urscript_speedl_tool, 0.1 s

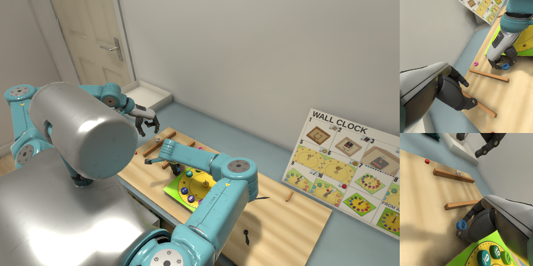R -126 774 737, 0 100 0, 8 0 100, 13, tips 15 26 124, 15 65 126, 6 44 74. L -235 658 838, 0 100 0, -93 0 -37, 21, tips 15 -22 125, 15 -73 126, 6 -43 74. Base. Camera 801, -3 62 78, 100 4 0

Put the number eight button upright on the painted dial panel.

speedl(in_tool([0.000, 0.000, 0.000, 0.00, 0.00, 0.00]), a=5) # right
rq_move(227) # right
set_thumb([0.000, -0.021, 0.001]) # right
set_index([0.003, 0.016, 0.001]) # right
set_middle([0.000, 0.000, 0.000]) # right
speedl(in_tool([-0.120, -0.082, 0.071, -0.01, 0.01, -1.28]), a=5) # left
rq_move(198) # left
set_thumb([0.000, 0.000, 0.000]) # left
set_index([0.000, 0.000, 0.000]) # left
set_middle([0.000, 0.000, 0.000]) # left
set_base([0.000, 0.000, 0.00])
